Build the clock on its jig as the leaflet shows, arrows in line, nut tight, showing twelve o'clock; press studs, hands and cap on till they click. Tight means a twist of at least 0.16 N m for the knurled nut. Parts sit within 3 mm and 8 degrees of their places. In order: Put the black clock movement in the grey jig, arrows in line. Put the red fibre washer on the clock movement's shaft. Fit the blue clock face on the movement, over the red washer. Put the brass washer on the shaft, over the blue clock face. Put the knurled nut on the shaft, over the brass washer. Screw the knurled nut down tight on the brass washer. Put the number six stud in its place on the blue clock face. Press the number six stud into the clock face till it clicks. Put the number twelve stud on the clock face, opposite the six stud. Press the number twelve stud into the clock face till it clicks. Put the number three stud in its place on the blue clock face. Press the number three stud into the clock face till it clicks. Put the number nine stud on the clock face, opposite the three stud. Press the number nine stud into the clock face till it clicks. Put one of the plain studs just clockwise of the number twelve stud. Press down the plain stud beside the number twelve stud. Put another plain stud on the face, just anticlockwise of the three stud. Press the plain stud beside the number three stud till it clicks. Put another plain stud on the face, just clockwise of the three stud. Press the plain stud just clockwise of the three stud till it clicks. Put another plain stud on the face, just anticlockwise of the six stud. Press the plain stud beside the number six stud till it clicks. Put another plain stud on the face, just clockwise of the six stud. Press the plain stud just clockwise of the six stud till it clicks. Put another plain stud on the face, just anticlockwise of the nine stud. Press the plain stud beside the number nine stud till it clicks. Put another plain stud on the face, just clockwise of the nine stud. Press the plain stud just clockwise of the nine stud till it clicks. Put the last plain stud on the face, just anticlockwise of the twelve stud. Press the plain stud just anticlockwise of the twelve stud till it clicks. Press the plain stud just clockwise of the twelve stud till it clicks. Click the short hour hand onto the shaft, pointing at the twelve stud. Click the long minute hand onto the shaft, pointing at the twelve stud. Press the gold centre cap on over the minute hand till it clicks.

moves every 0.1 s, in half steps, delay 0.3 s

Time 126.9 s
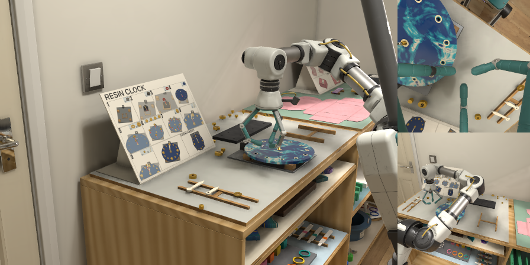C518 R556628594501600500446500416033t500477667i520512667m480511667e621559658

R432526383500462500500
R432526383499462502500
R437526386499464502500
R442530397499468502500
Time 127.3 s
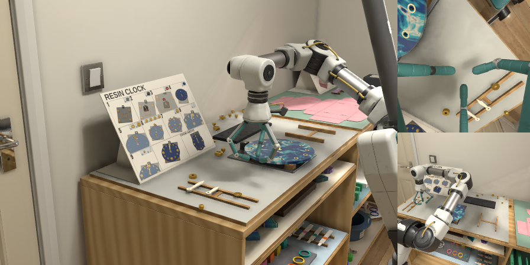C518 R545632575501600500465501406035t500476667i521512667m479512667e604559645

R453538417499474502500
R467544438501480503500
R482534463
R491520482
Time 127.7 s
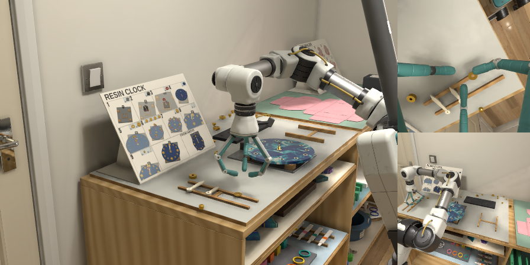C518 R535637558501600500484500401035t500476667i521512667m479512667e589562630

R497506493
hold
hold
hold
